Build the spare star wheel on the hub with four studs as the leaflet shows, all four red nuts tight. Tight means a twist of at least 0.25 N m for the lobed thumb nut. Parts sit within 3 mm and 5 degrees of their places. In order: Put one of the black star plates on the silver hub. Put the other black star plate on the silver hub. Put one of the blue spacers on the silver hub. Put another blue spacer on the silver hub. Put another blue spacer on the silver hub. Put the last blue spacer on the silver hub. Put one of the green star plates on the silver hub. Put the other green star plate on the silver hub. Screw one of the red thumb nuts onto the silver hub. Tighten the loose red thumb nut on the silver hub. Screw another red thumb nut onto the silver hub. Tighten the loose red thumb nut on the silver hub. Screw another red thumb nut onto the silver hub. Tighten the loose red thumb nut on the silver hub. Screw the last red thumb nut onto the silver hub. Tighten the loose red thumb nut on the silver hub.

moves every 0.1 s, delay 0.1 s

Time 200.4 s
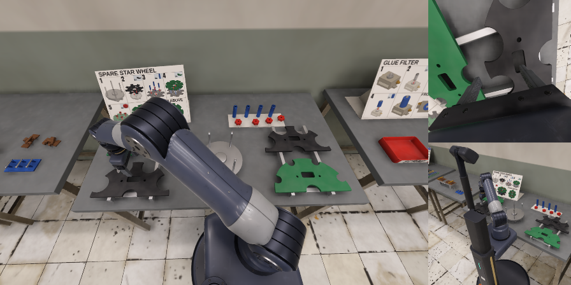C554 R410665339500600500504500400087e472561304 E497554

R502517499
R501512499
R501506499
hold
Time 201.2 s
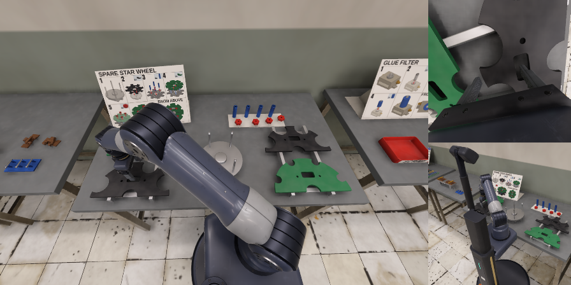C554 R410673338500600500504500400084e470565305 E497554

R502499499500500500460
R501499500501500500490
R501499500500500500490
R501499500500500500490
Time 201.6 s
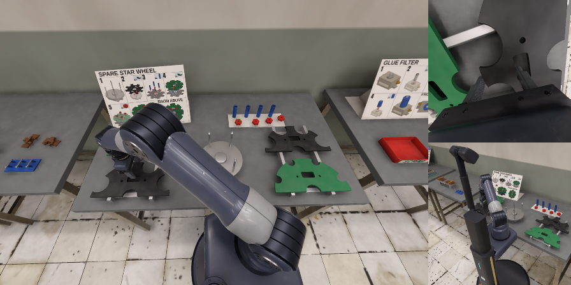C554 R410673338500600500504500400069e470565305 E497554

hold
R501499499
hold
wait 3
R501488500
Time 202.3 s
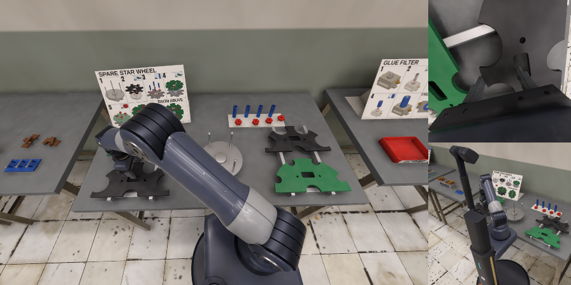C554 R410673338500600500504500400069e470565305 E497554

R502476500
R506462501
R511454503
R520451505
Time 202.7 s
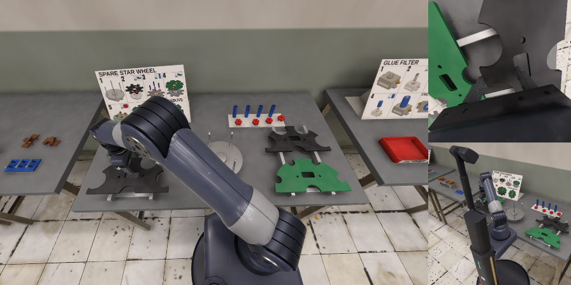C554 R412661339500600500504500400069e474559303 E497554

R529455507
R537460510
R542467512
R547474514
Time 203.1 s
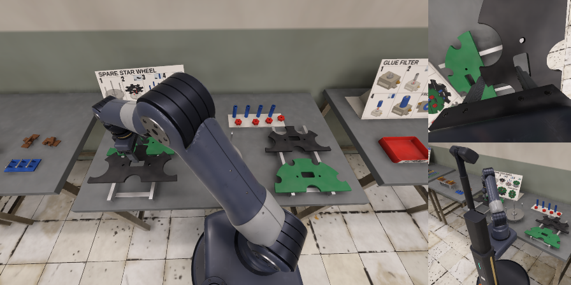C554 R425643343500600500504500400069e486546301 E497554

R550480514
R552485514
R553488515
R553492515
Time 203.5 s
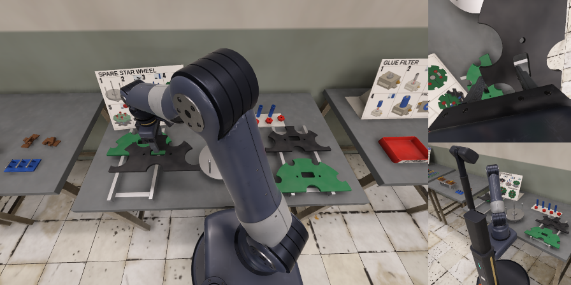C554 R447635350500600500504500400069e500537299 E497554

R554494515
R553495515
R553496515
R553496515
